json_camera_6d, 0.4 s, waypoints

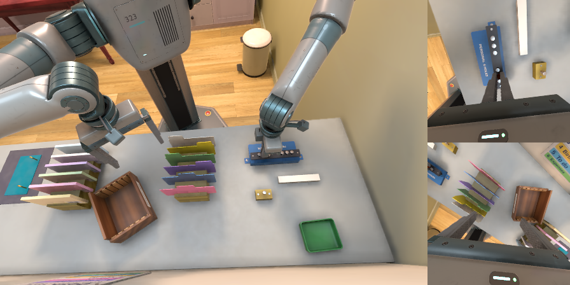R -216 23 594, 10 46 88, -85 49 -16, 128. L 188 36 771, 10 45 89, 3 89 -46, 9. Base. Camera 789, -10 -46 -88
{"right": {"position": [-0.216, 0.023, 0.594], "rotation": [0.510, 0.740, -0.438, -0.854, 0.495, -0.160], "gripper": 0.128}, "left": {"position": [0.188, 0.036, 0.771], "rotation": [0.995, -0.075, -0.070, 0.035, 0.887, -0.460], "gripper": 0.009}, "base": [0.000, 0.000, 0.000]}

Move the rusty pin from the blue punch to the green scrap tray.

{"right": {"position": [-0.217, 0.023, 0.594], "rotation": [0.510, 0.739, -0.440, -0.854, 0.495, -0.160], "gripper": 0.128}, "left": {"position": [0.190, 0.025, 0.718], "rotation": [0.992, -0.087, -0.093, 0.033, 0.879, -0.475], "gripper": 0.000}, "base": [0.000, 0.000, 0.000]}
